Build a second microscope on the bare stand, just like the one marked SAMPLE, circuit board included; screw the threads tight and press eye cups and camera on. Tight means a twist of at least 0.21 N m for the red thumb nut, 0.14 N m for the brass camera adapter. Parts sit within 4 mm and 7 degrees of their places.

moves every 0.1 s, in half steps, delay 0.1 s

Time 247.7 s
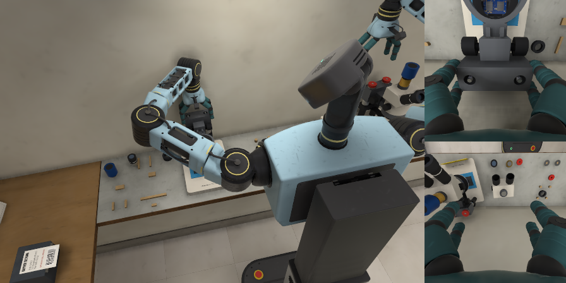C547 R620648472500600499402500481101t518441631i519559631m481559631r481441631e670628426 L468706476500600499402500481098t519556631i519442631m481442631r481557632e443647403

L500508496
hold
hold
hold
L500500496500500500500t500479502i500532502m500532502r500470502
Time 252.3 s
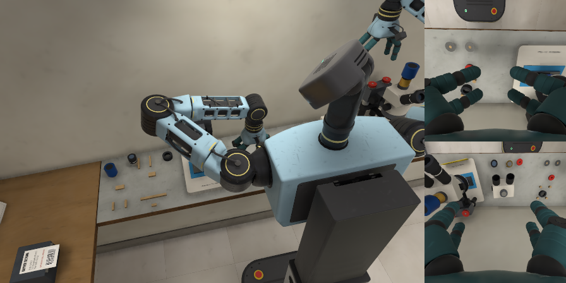C547 R620648472500600500402500481101t518441631i519559631m481559631r481441631e670628426 L519716433498600500402499481035t519525610i519475610m481475610r481526610e450645413

L582602487
L568606494501500497500
L549600499e562558545
L532590499e543548531
L517568500
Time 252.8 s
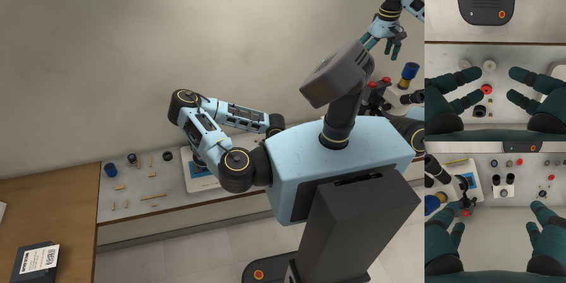C547 R620648472500600500402500481101t518441631i519559631m481559631r481441631e670628426 L537738430498600499402498480032t519524609i519476609m481476609r481524609e467655429

L508546499
L501526497
L499512498
hold
hold
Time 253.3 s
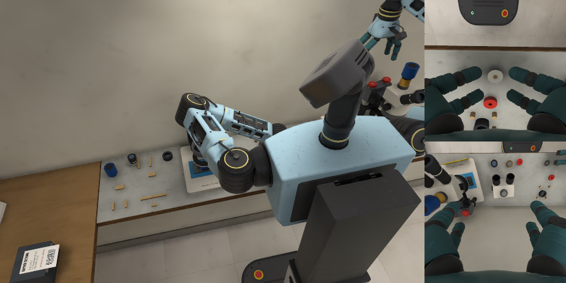C547 R620648472500600500402500481101t518441631i519559631m481559631r481441631e670628426 L539748431499600500402499480032t519524609i519476609m481476609r481524609e471660431

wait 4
L497500499
hold
hold
hold
L497504499
L497510499
L497522499
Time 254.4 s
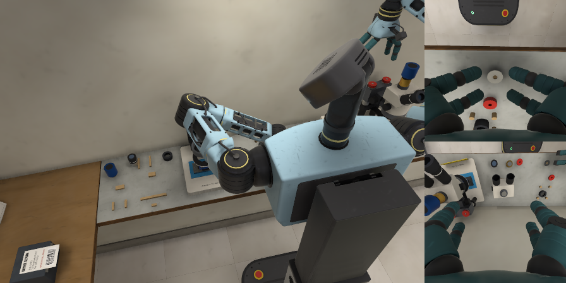C547 R620648472500600499402500481101t518441631i519559631m481559631r481441631e670628426 L539748431499600500402499481032t519524609i519476609m481476609r481524609e470660431

L499532498501500497500
L499540498
L499540496
L499534496
L497524499
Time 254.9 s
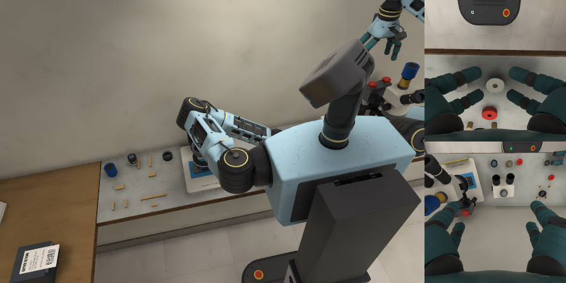C547 R620648472500600499402500481101t518441631i519559631m481559631r481441631e670628426 L539755431500600500402500481032t519524609i519476609m481476609r481524609e471664431

hold
hold
hold
L499500498t500495500i500505500m500505500r500495500
hold
Lt500495500i500505500m500505500r500495500
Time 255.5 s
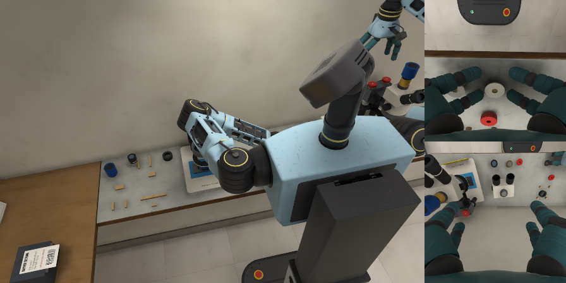C547 R620648472500600499402500481101t518441631i519559631m481559631r481441631e670628426 L539758431500600500402501481032t519524609i519476609m481476609r481524609e472666431

Lt500495500i500505500m500505500r500495500
Lt500495500i500505500m500505500r500495500
Lt500495500i500505500m500505500r500495500
Lt500495500i500505500m500499500r500500501
Lt500495500i500505500m500500499r500500499
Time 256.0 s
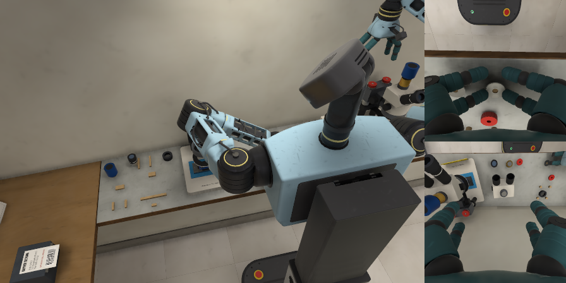C547 R620648472500600499402500481101t518441631i519559631m481559631r481441631e670628426 L539757431500600501402501480014t519514609i519485609m481483610r481517610e472666431

Lt500495500i500505500m500500499r500500499
Lt500495500i500505500
Lt500495500i500505500
Lt500496500i500505500
Lt500500499i500500499m500501500r500499500
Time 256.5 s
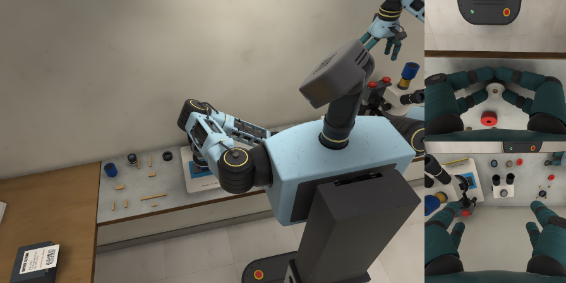C547 R620648472500600499402500481101t518441631i519559631m481559631r481441631e670628426 L539758431500600500402501480000t519507609i519492609m481483609r481518609e472666431

Lt500499498i500502498m500504498r500496498
Lt500498497i500504496m500506497r500494497
Lt500497498i500505496m500507496r500493496
Lt500497498
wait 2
L499494496t500496497i500506495m500510494r500490494
L499486496i500507495
L499480498
L499474498
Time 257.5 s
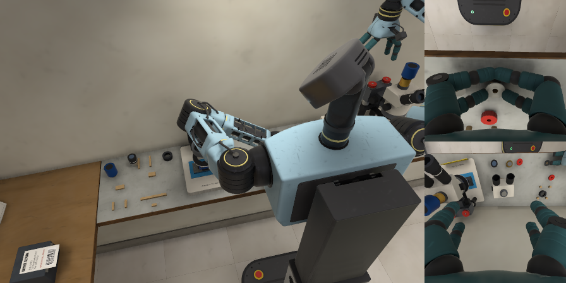C547 R620648472500600499402500481101t518441631i519559631m481559631r481441631e670628426 L539756431501600500402501480000t519505607i519494607m481483609r481517609e471666431

L497470499m500510493
L494464500
L485450506
Re498500501 L470436511e468452482
L449422523
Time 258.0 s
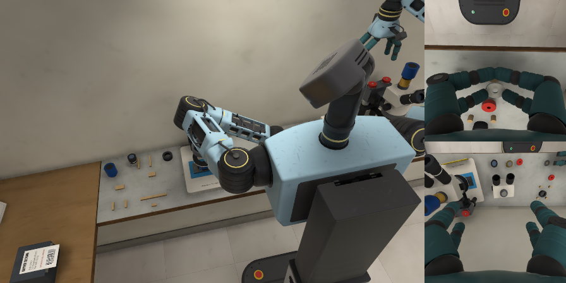C547 R620648472500600499402500481101t518441631i519559631m481559631r481441631e670628426 L538749431501600501402501480000t519505607i519494607m481483609r481517609e469662430

L431416532
L415414540
L405416544
L400420548
L397424549
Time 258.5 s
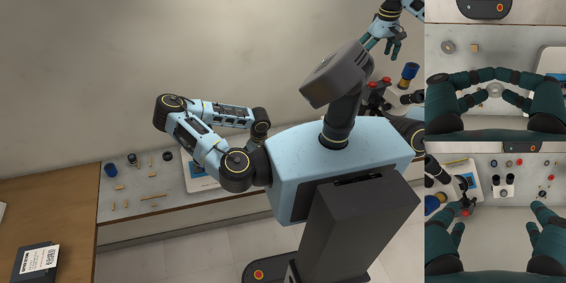C547 R620648472500600499402500481101t518441631i519559631m481559631r481441631e670628426 L523732439501600501402501481000t519505607i519494607m481483609r481517609e456651420

L395426550
L393428550
L391432551e462484433
L390434554
L390436554
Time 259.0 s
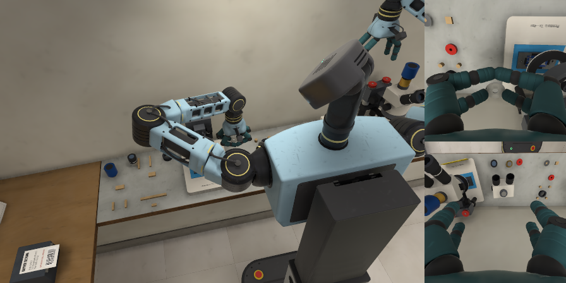C547 R620648472500600499402500481101t518441631i519559631m481559631r481441631e670628426 L502718449501600501402501481000t519505607i519494607m481483609r481517609e443647403

L388438554
L387440552
L385442553
L385448553
L387454552e503490501
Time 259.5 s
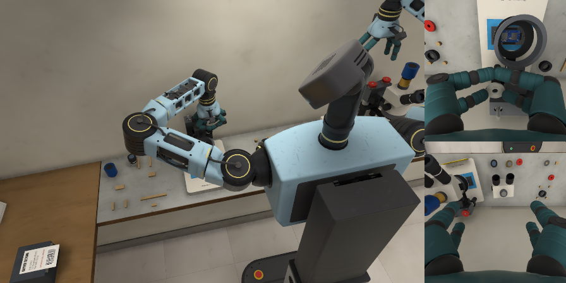C547 R620648472500600500402500481101t518441631i519559631m481559631r481441631e670628426 L482707459502600500402502481000t519505607i519494607m481483609r481517609e440646395

L398468548
L415482540
L439500527
L463510516
L481512507
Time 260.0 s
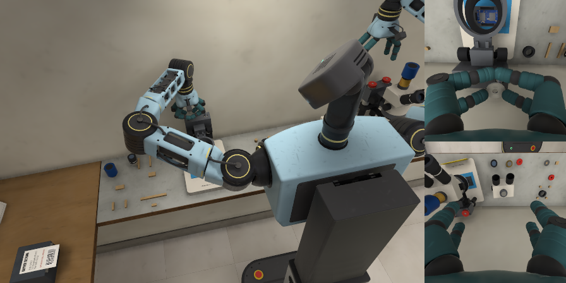C547 R620648472500600500402500481101t518441631i519559631m481559631r481441631e670628426 L462701469501600500402501481000t519505607i519494607m481483609r481517609e440645395

hold
hold
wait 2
L499500498
L501504497
L501508497498500501500
